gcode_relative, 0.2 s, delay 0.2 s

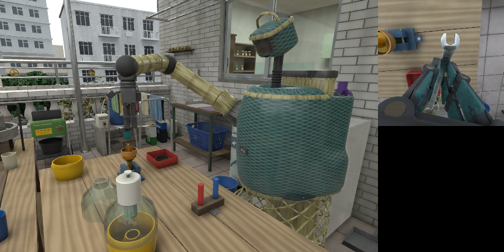R 671 -144 172, 0 1 -100, -15 -99 -1, 14. Camera 776 768 390, -36 -90 -25, -93 37 0

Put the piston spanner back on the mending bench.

G91 G1 X6.7 Y-30.0 Z-28.8 A0.1 B-0.5 C4.4 S0.0
